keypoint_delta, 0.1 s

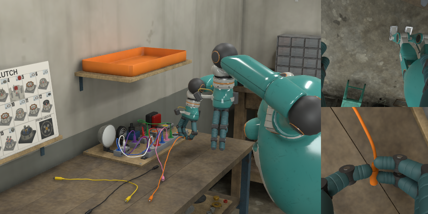R 109 652 1864, -19 98 -11, -52 -1 85, 3, tips 0 -12 130, 12 7 130, -12 9 131. L 177 427 1243, 0 100 0, 26 0 96, 126, tips 0 75 145, 12 -74 147, -12 -74 147. Base. Camera 752, 0 26 96, 100 0 0

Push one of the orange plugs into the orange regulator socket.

R523501562461489493469489487t500515490i500490494m500485491 L500500500500500500500500500 B500500500
